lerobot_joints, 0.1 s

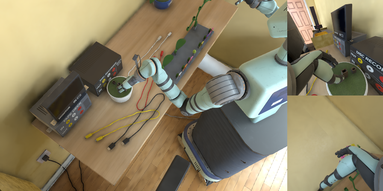R joints 23 40 -7 120 -101 27 -132, 489 -128 325, 7 99 12, 98 -9 19, 81, tips 13 -10 103, 18 89 104, 3 90 105. L joints 19 6 36 123 4 -120 122, 376 539 118, 50 28 -82, 48 -88 0, 33, tips 13 -16 104, 18 -62 105, 4 -62 105. Torso joints 243. Base. Camera -211 701 1182, 41 -20 -89, -44 -90 0
{"right_j1.pos": 22.9, "right_j2.pos": 39.8, "right_j3.pos": -7.0, "right_j4.pos": 120.5, "right_j5.pos": -101.5, "right_j6.pos": 27.0, "right_j7.pos": -131.7, "right_grip.pos": 100, "right_thumb_x.pos": 12.6, "right_thumb_y.pos": -10.3, "right_thumb_z.pos": 103.3, "right_index_x.pos": 17.8, "right_index_y.pos": 89.0, "right_index_z.pos": 104.3, "right_middle_x.pos": 3.4, "right_middle_y.pos": 89.6, "right_middle_z.pos": 105.3, "left_j1.pos": 19.3, "left_j2.pos": 6.3, "left_j3.pos": 36.5, "left_j4.pos": 123.2, "left_j5.pos": 3.8, "left_j6.pos": -120.3, "left_j7.pos": 121.7, "left_grip.pos": 41, "left_thumb_x.pos": 12.6, "left_thumb_y.pos": -15.9, "left_thumb_z.pos": 104.3, "left_index_x.pos": 17.7, "left_index_y.pos": -62.1, "left_index_z.pos": 105.4, "left_middle_x.pos": 3.6, "left_middle_y.pos": -61.6, "left_middle_z.pos": 104.9, "t1.pos": 243.2, "forward.pos": 0.0, "left.pos": 0.0, "turn_left.pos": 0.0}

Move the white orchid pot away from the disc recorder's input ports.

{"right_j1.pos": 22.9, "right_j2.pos": 39.8, "right_j3.pos": -6.9, "right_j4.pos": 120.5, "right_j5.pos": -101.5, "right_j6.pos": 27.0, "right_j7.pos": -131.7, "right_grip.pos": 100, "right_thumb_x.pos": 12.6, "right_thumb_y.pos": -10.3, "right_thumb_z.pos": 103.3, "right_index_x.pos": 17.8, "right_index_y.pos": 89.0, "right_index_z.pos": 104.3, "right_middle_x.pos": 3.4, "right_middle_y.pos": 89.6, "right_middle_z.pos": 105.3, "left_j1.pos": 18.8, "left_j2.pos": 7.2, "left_j3.pos": 35.6, "left_j4.pos": 119.2, "left_j5.pos": 2.6, "left_j6.pos": -116.5, "left_j7.pos": 123.0, "left_grip.pos": 38, "left_thumb_x.pos": 12.6, "left_thumb_y.pos": -14.9, "left_thumb_z.pos": 104.3, "left_index_x.pos": 17.7, "left_index_y.pos": -61.1, "left_index_z.pos": 105.4, "left_middle_x.pos": 3.6, "left_middle_y.pos": -61.6, "left_middle_z.pos": 105.9, "t1.pos": 243.2, "forward.pos": -0.1, "left.pos": 0.1, "turn_left.pos": 0.0}
